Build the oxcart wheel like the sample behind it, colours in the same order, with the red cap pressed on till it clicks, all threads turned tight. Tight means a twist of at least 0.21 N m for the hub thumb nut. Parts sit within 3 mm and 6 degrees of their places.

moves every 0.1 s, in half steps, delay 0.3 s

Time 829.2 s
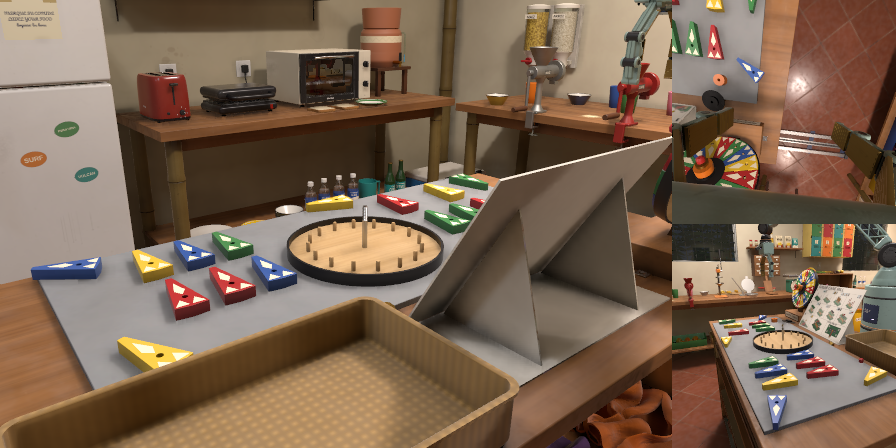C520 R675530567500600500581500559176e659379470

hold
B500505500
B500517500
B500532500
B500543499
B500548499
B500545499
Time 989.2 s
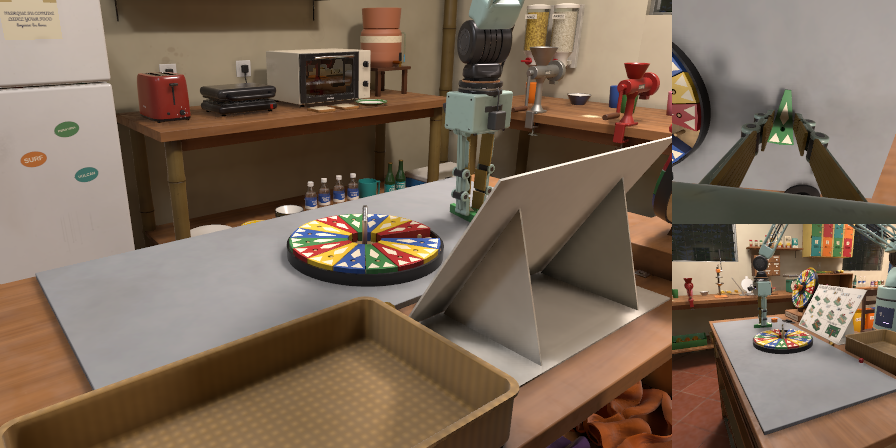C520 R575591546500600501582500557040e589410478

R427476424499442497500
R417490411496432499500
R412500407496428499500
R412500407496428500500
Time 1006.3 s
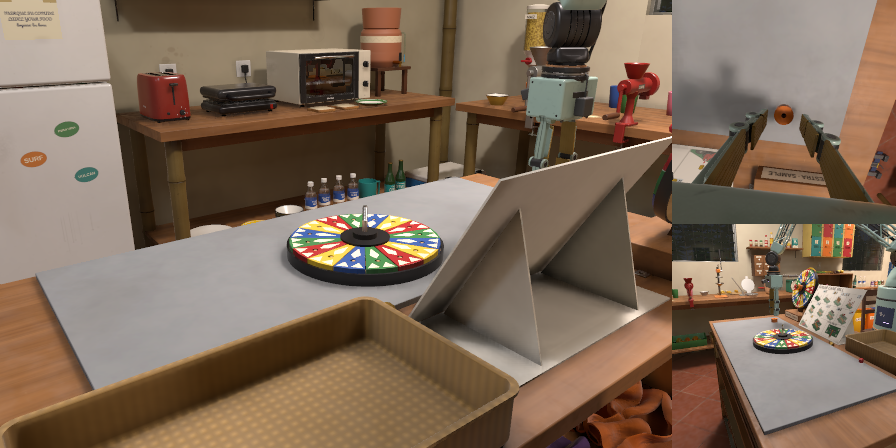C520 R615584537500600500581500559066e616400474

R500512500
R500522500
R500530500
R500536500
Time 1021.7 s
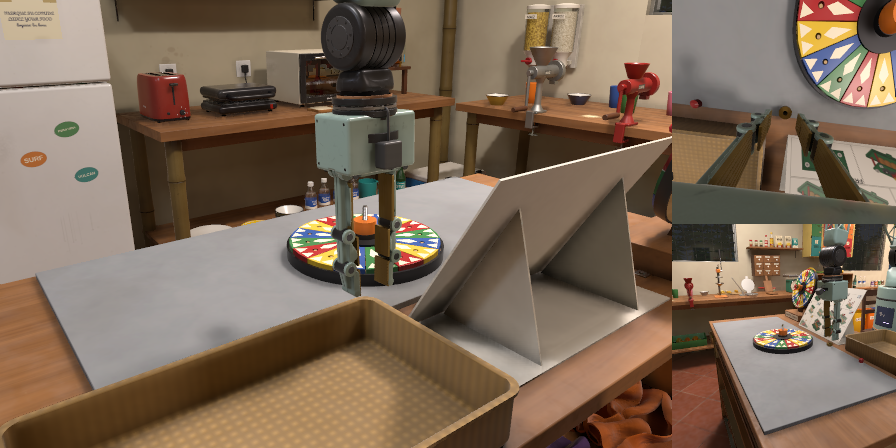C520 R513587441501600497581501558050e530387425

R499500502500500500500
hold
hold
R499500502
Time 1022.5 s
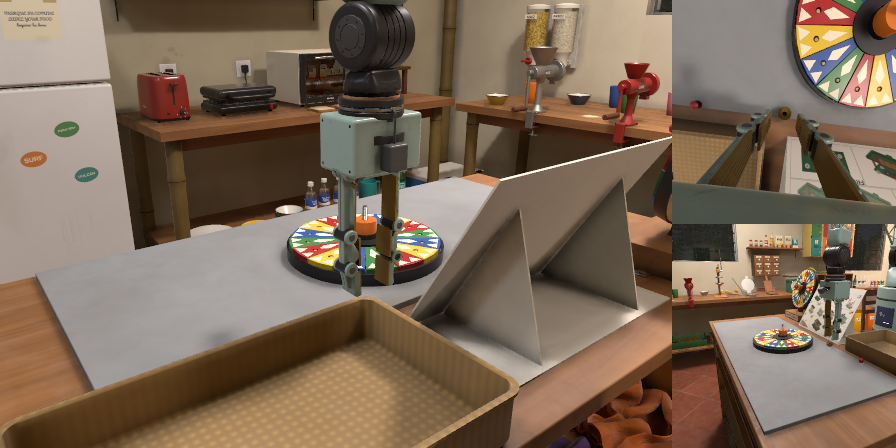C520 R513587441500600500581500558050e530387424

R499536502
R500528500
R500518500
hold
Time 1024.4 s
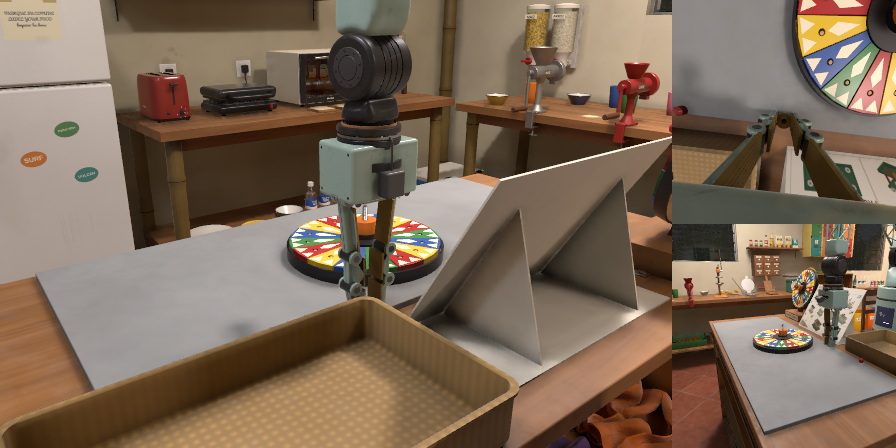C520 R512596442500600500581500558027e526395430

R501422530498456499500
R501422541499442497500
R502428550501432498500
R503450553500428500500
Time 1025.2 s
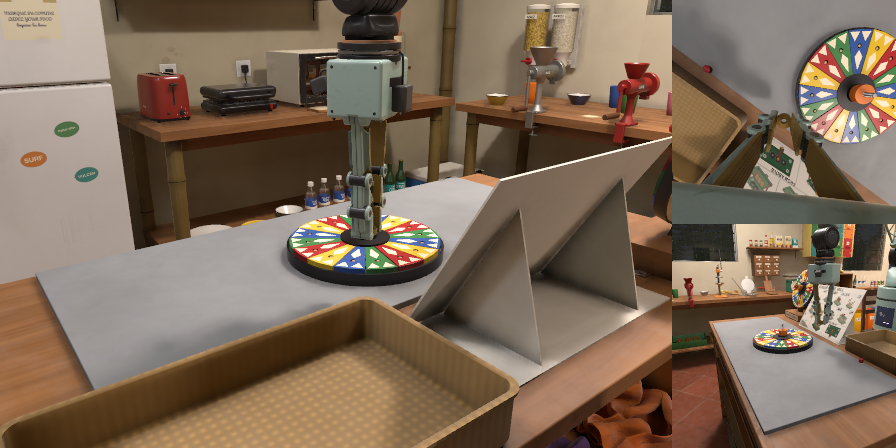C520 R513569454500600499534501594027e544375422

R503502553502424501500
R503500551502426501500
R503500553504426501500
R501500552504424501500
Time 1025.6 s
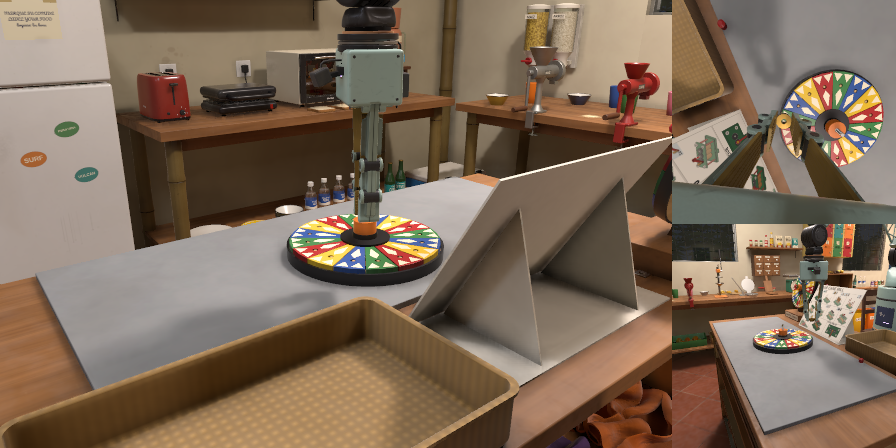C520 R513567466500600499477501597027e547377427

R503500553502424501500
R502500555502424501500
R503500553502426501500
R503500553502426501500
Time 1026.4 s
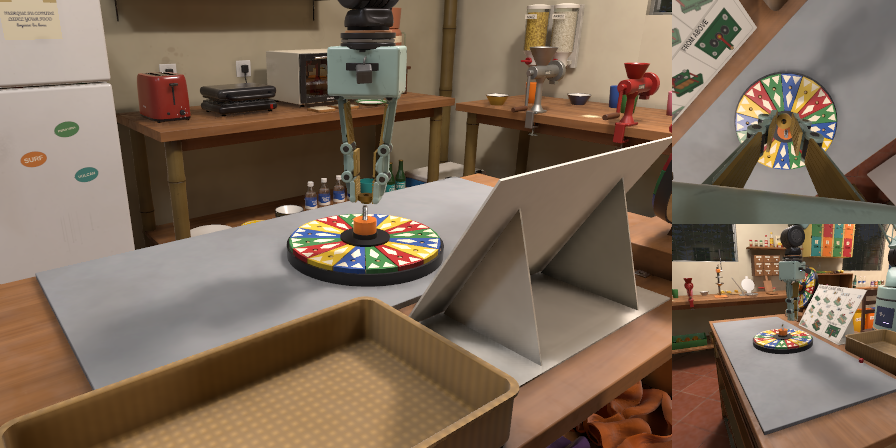C520 R514567489500600499402500519027e551383438

R502500522504468501500
R500502511503484499500
R500506504
R500512500
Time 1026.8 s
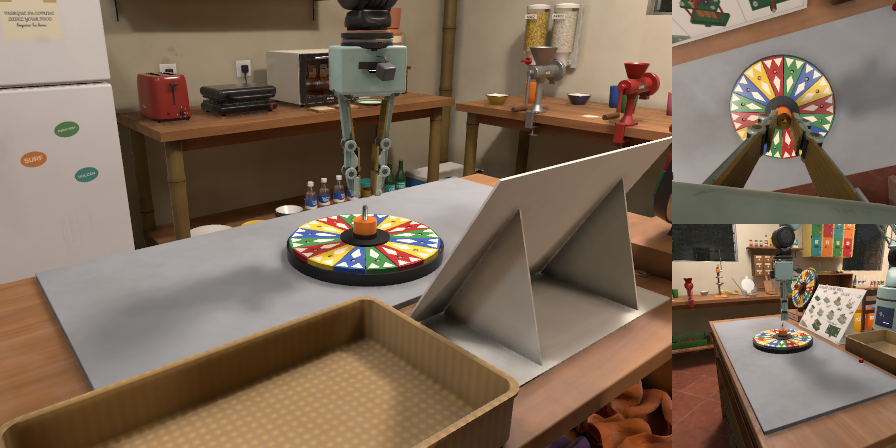C520 R514567498500600499404499472027e552386442

R501512498502500501500
hold
hold
R500500500
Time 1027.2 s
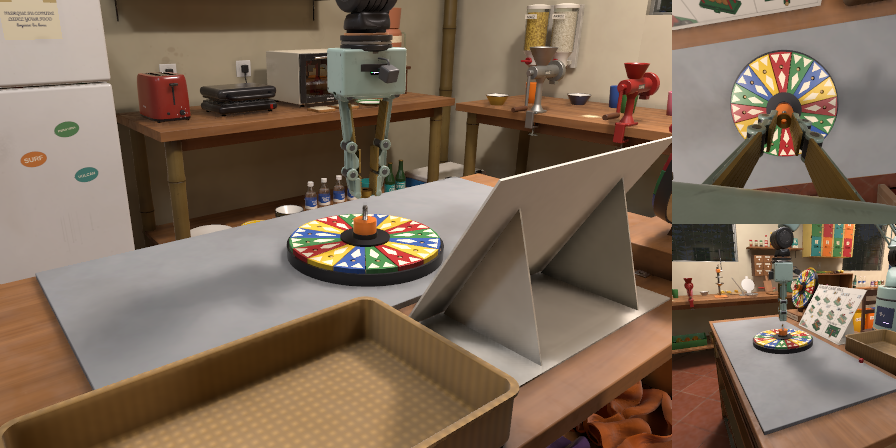C520 R514568500501600500406500465027e551387443

hold
hold
hold
hold
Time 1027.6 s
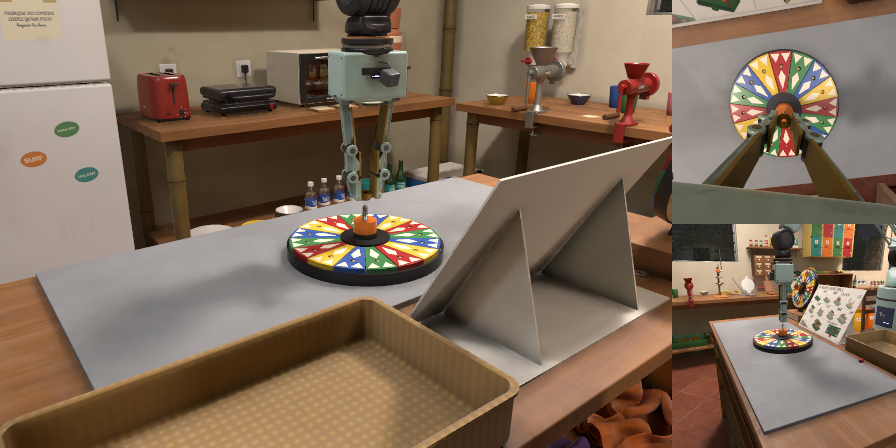C520 R514569500500600501406500465027e551388443

R500504500
R500508500
R500514500
R500514500
R500514500
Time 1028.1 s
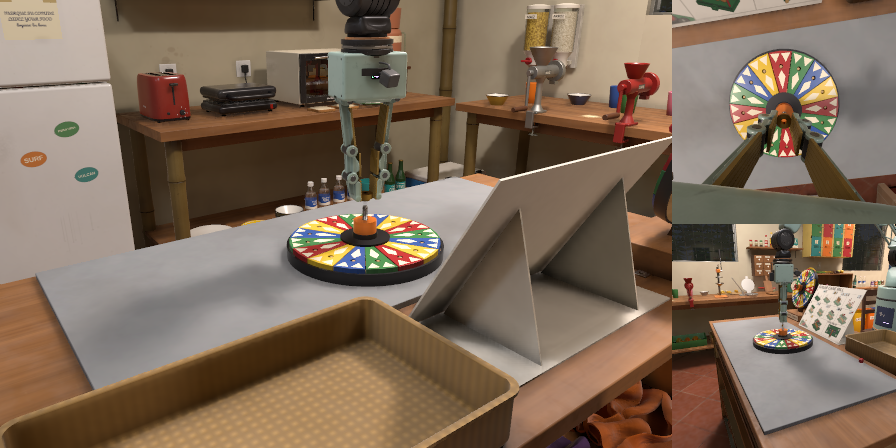C520 R514570500500600500406500465027e551388444

R500510500
R500506500
hold
hold
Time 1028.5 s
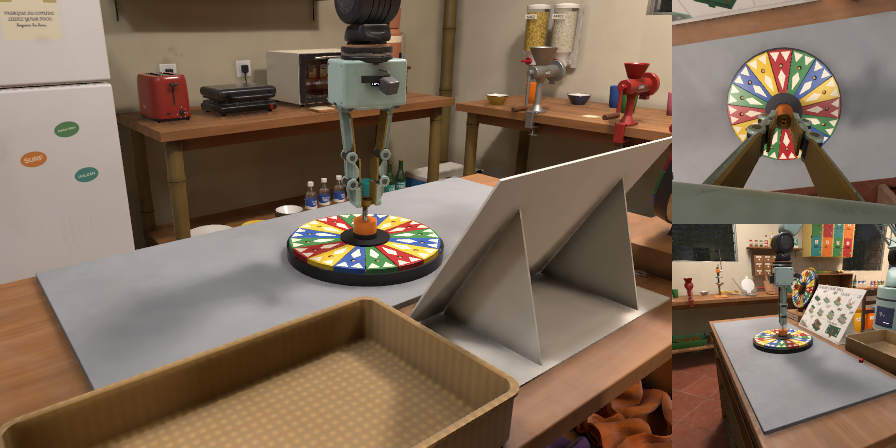C520 R514573500500600500406500465027e550390445

hold
R500502500
R500508500
R500516500
R500520500
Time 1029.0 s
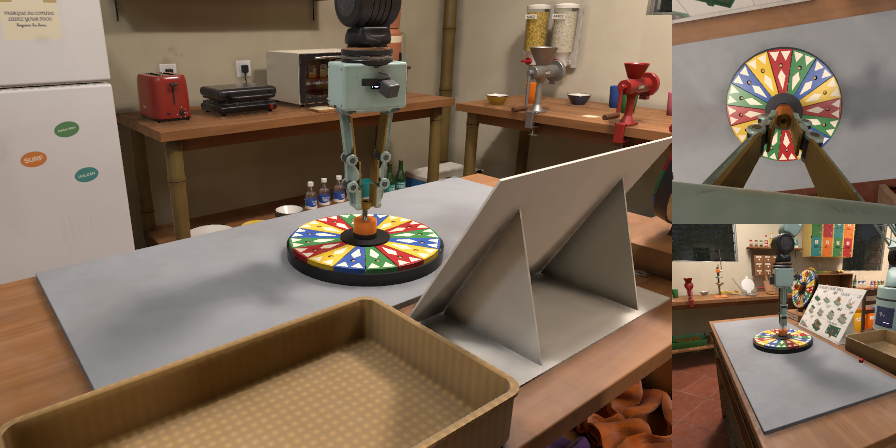C520 R514574499500600500406500465027e550390445

R500516500
R500510500500504500500
R500504500500534500500
R500502500500566500500
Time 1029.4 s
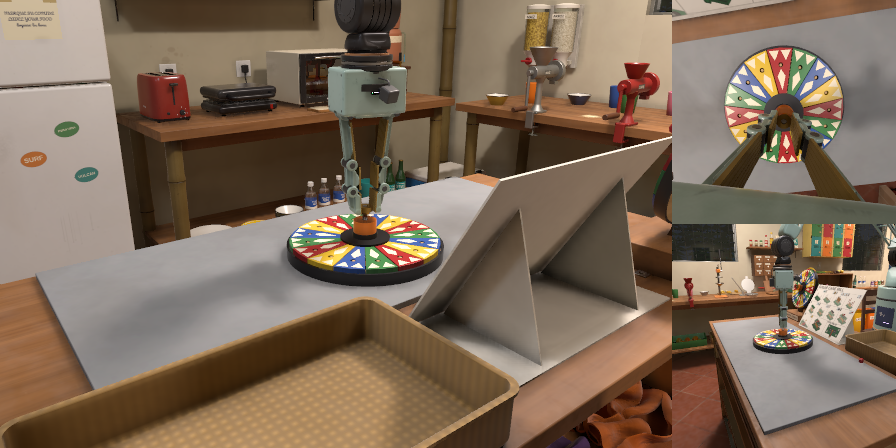C520 R514577500500600500406500465027e549392447

R500502500500578500500
R499502502500580500500
R499502502500582500500
R499502502500582500500
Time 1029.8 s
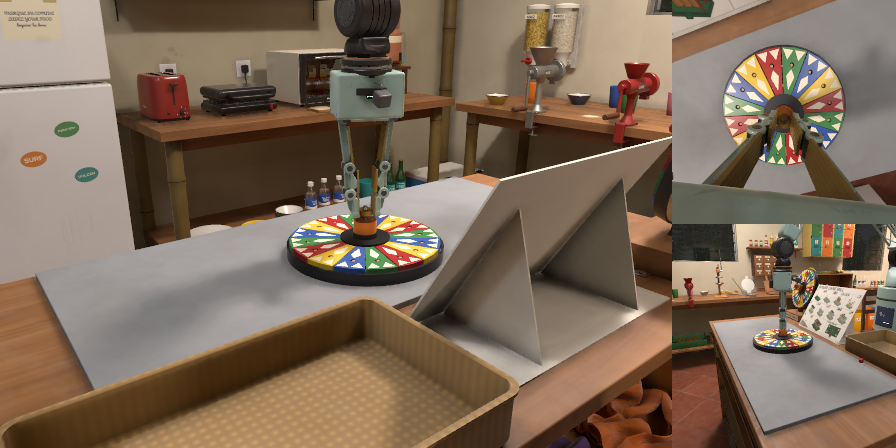C520 R514578499500600500401500490027e548393447

R500502500500580500500
R500502500500580500500
R500502500500582500500
R500502500500582500500
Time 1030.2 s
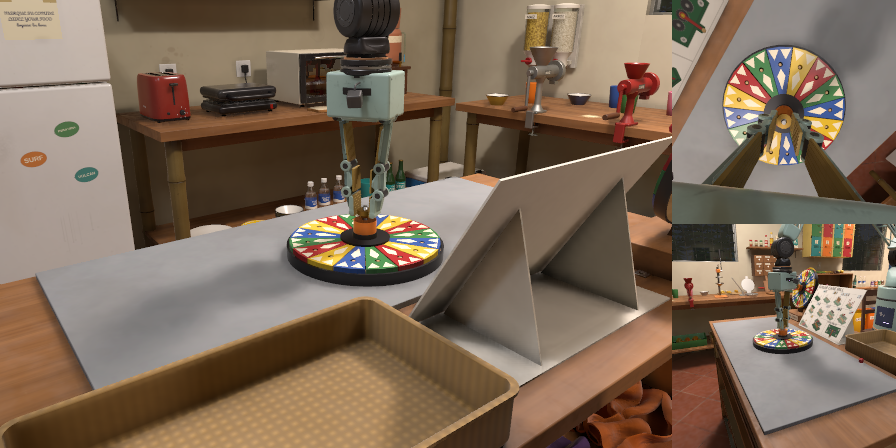C520 R514578499500600500413500549027e548393447

R500502500500580500500
R500502500500580500500
R500502500500580500500
R500502500500580500500
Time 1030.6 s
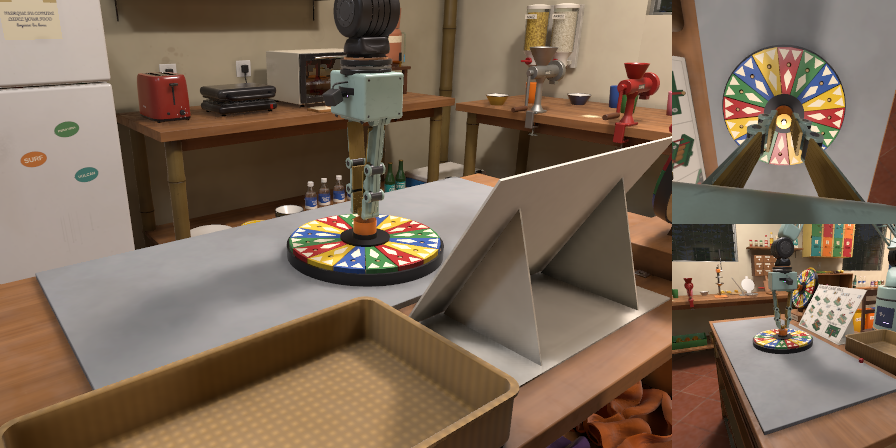C520 R514578500500600500458500591027e548393447

R500502500500580500500
R500502500500582500500
R500502500500582500500
R500502500500580500500
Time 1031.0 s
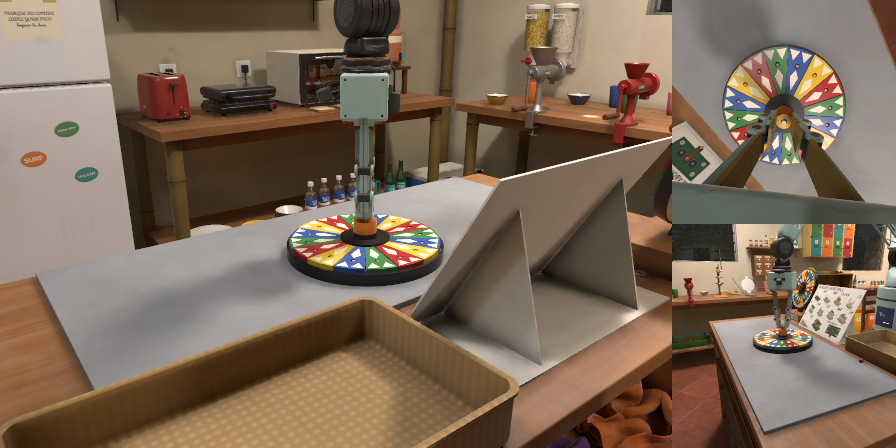C520 R514578500500600500517500599027e548393448

R500502500500580500500
R500502500500580500500
R500502500500580500500
R500502500500582500500
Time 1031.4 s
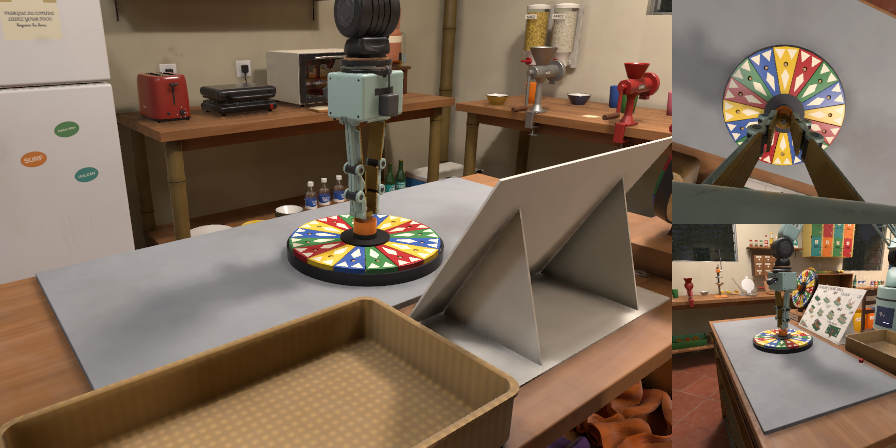C520 R514578500500600500571500570027e548393448

R500502500500582500500
R500502500500580500500
R500502500500580500500
R500502500500580500500
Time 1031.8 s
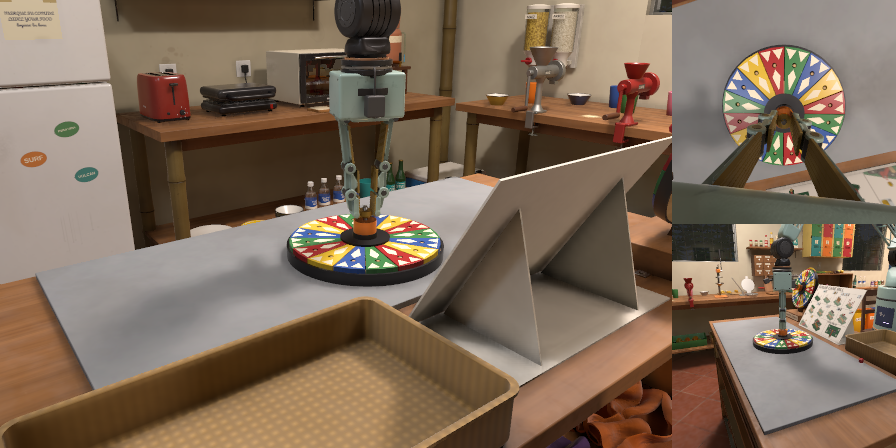C520 R514578500500600500599500516027e549393448

R500502500500580500500
R500502500500582500500
R500502500500582500500
R500502500500580500500
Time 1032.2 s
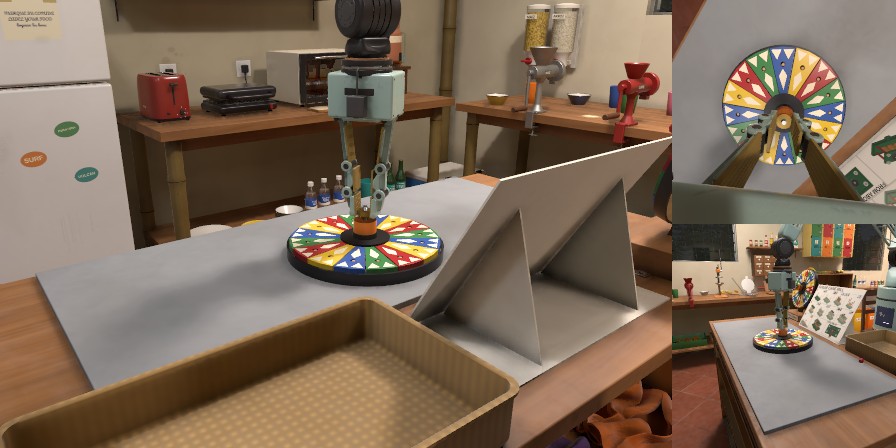C520 R514578500500600500590500456027e549393448

R500502500500580500500
R500502500500580500500
R500502500500580500500
R500502500500580500500
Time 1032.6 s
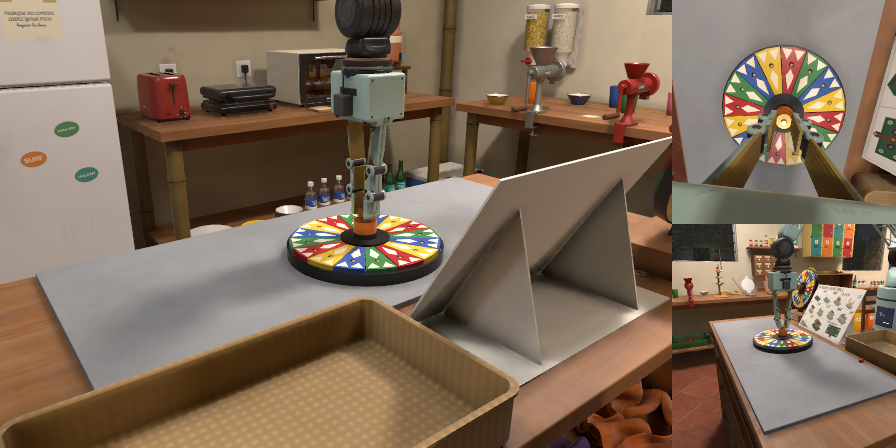C520 R514578500500600500548500412027e549393448

R500502500500582500500
R500502500500582500500
R498502499500580500500
R500502500500570500500
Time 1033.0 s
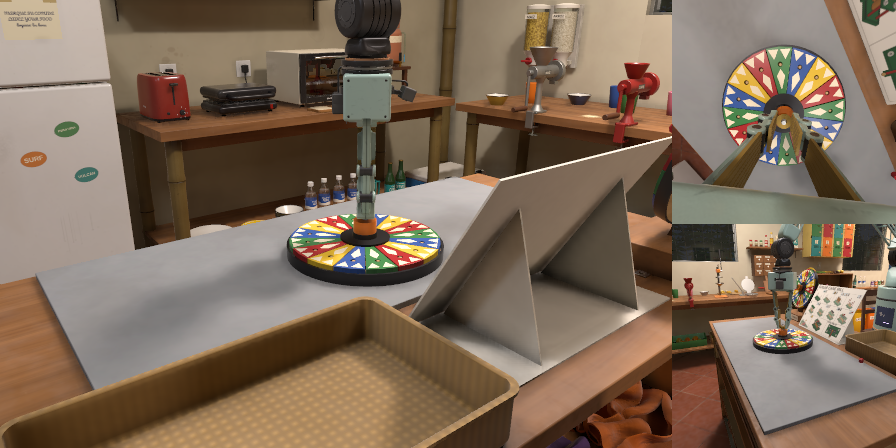C520 R514578500500600500489500401027e549393448

R500502500500540500500
hold
hold
R500502500500500500513
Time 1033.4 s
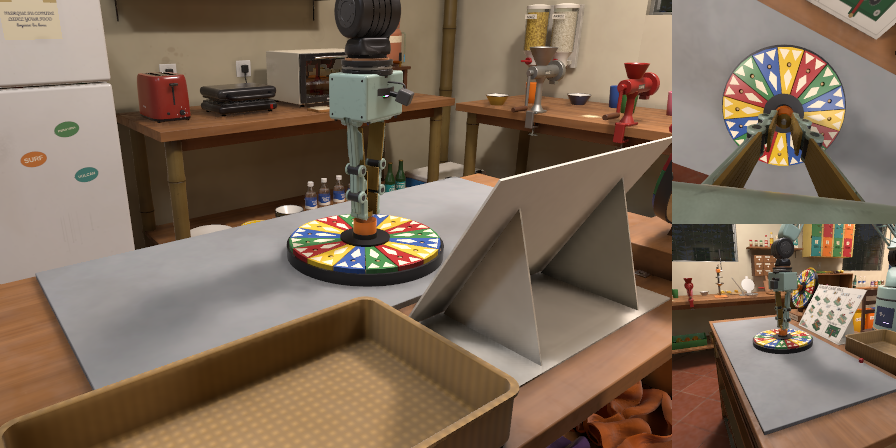C520 R514578500500600500435500424027e548393448

hold
hold
R499500502500498500500
hold
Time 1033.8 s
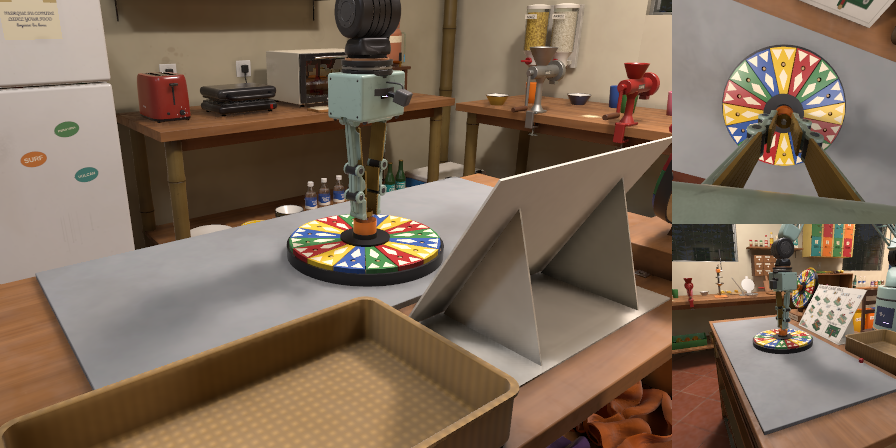C520 R514578500500600500431500428028e549393448

R500500500500476500500
R500500500500444500500
R497498501500424500500
R497500501500420500500
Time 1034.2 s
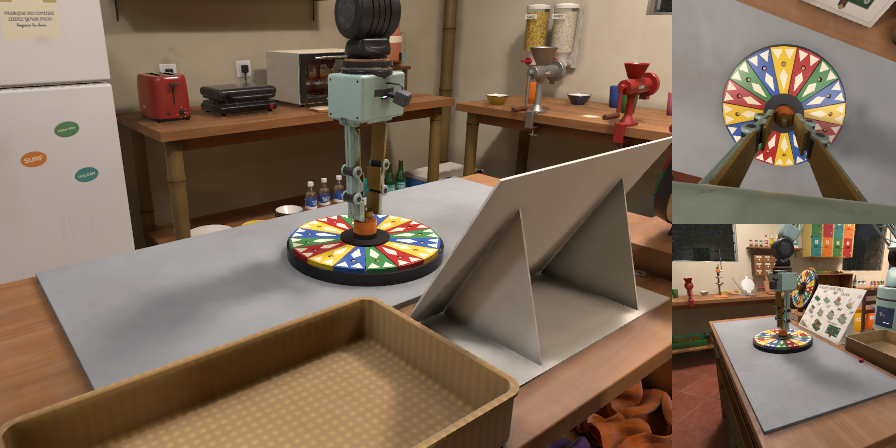C520 R514578500500600500431500427040e548394448

R500500500500420500500
R503500499500422500500
R500500500500422500500
R500500500500422500500
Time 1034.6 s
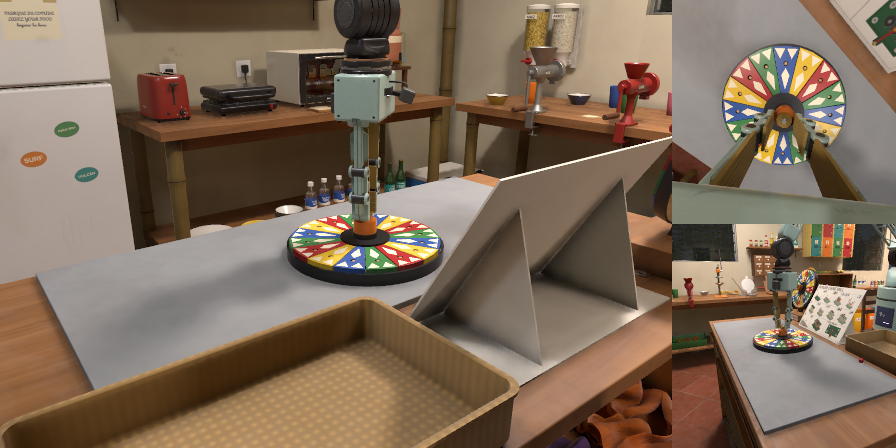C520 R514578500500600500475500403040e548394448

R500500500500420500500
R500500500500420500500
R500500500500422500500
R500500500500422500500
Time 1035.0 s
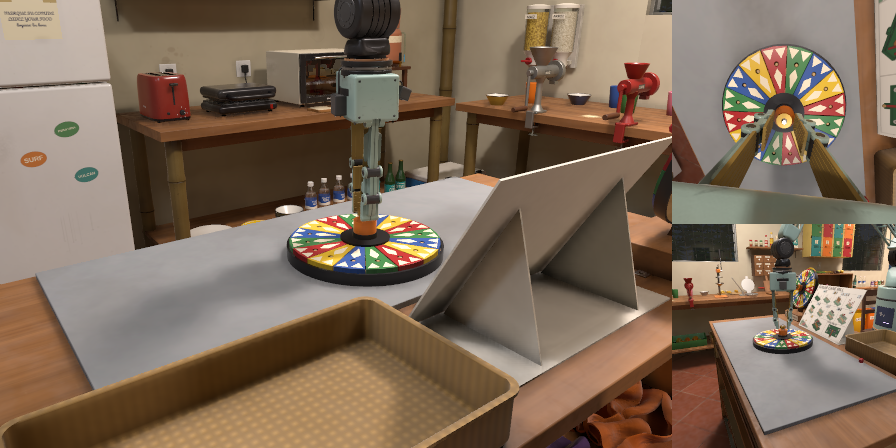C520 R514578500500600500534500406040e548393448

R500498500500422500500
R500500500500420500500
R500500500500422500500
R500500500500422500500
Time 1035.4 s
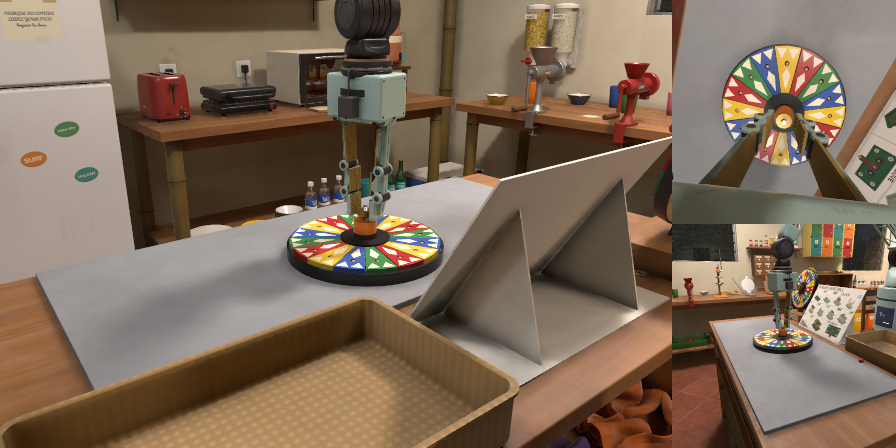C520 R514578500500600500582500442040e548393448

R500500500500422500500
R500500500500420500500
R500500500500420500500
R500500500500422500500
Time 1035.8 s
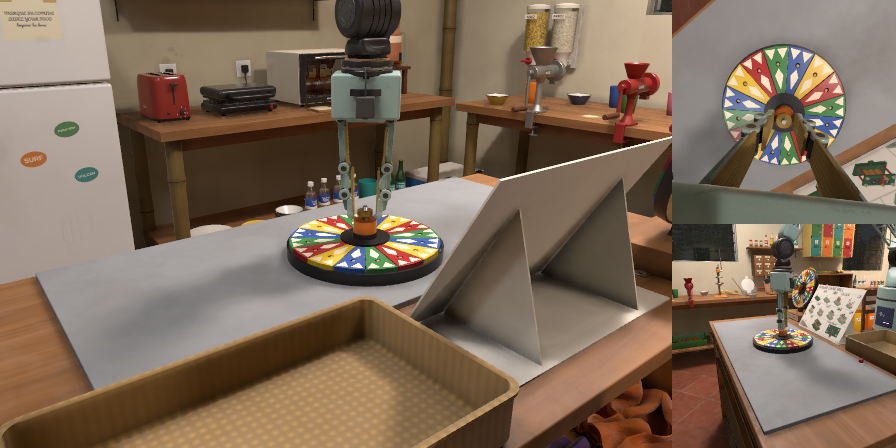C520 R514578500500600500600500499040e549393448

R499500502500422500500
R500500500500422500500
R500500500500422500500
R500500500500420500500
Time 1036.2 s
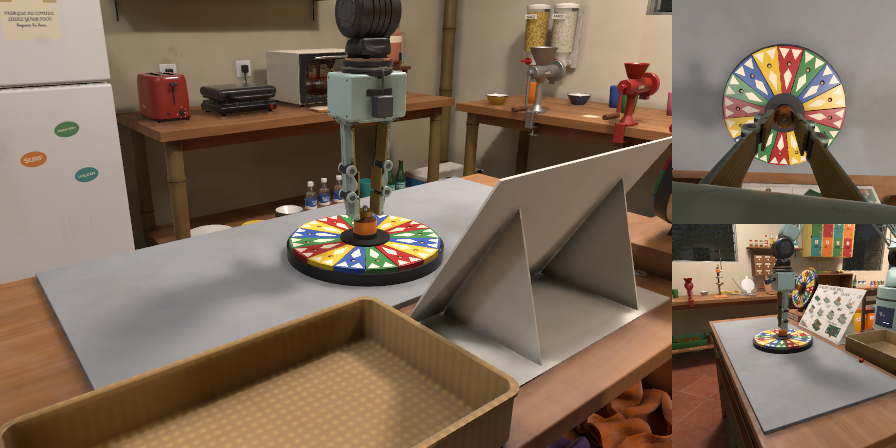C520 R514578500500600500583500556040e549393448

R500500500500420500500
R500500500500422500500
R500500500500422500500
R500500500500422500500
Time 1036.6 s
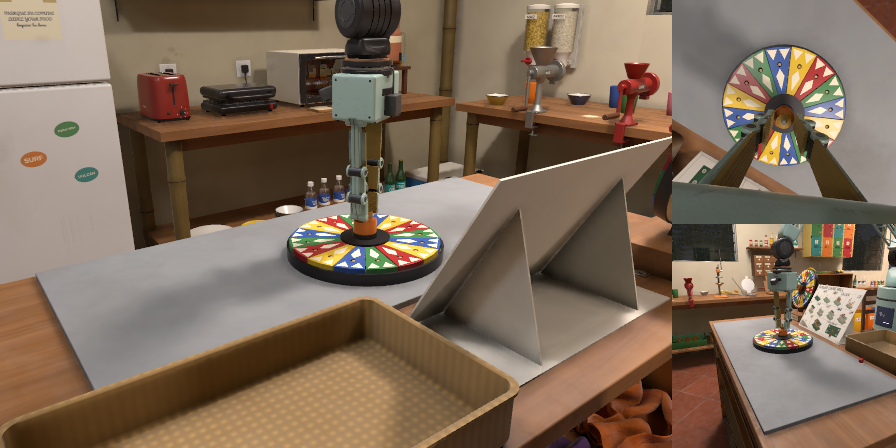C520 R514578500500600500536500593040e549393448

R500500500500420500500
R500500500500420500500
R500500500500422500500
R501500498500422500500
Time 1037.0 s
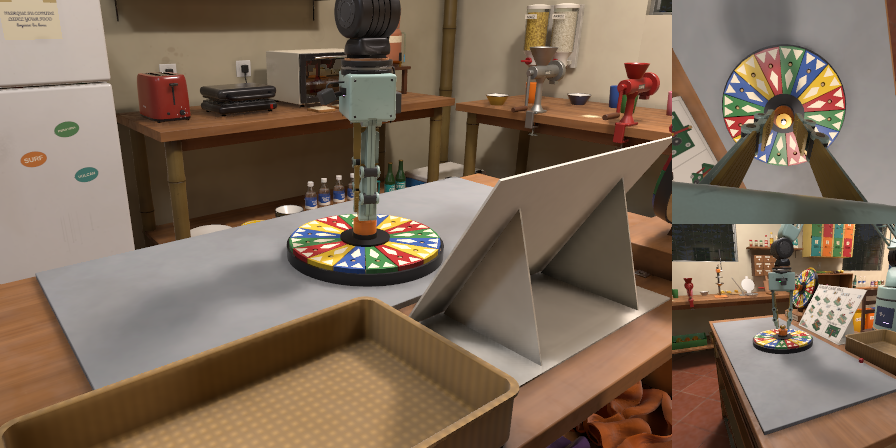C520 R514578500500600500477500597040e549394448

R500500500500422500500
R500500500500422500500
R500500500500420500500
R500500500500420500500
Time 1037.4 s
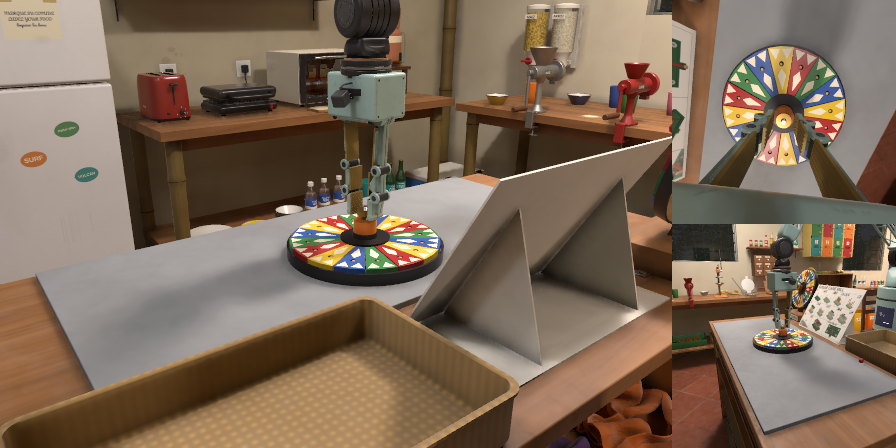C520 R514578500500600500426500567040e548394448

R500500500500434500500
R500500500500466500500
R500500500500492500474
hold
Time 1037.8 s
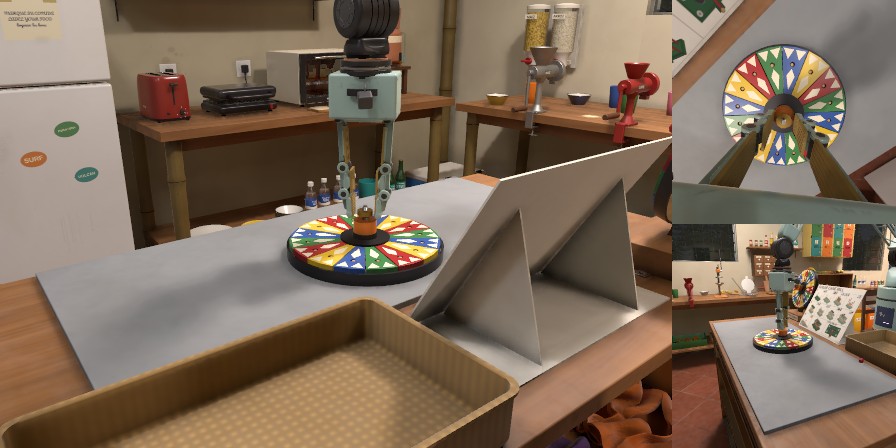C520 R514578500500600500401500513040e548394448

hold
hold
hold
hold
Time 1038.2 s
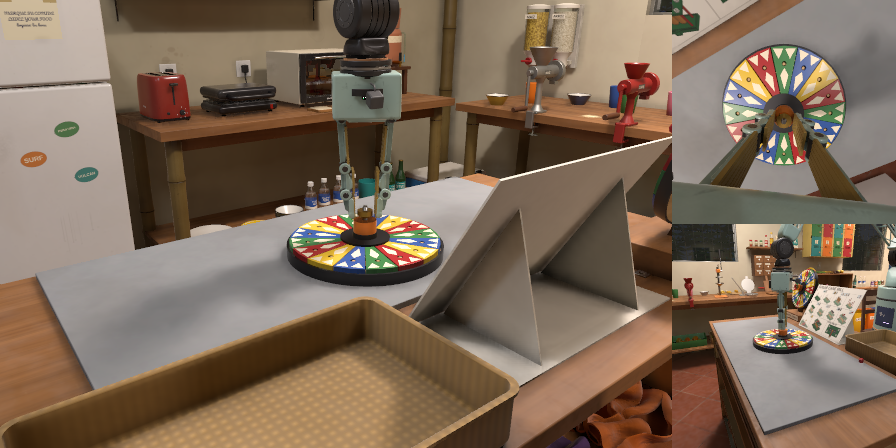C520 R514578500501600500400500497031e548394448

R500500500500512500500
R500500500500542500500
R500500500500568500500
R500500500500578500500
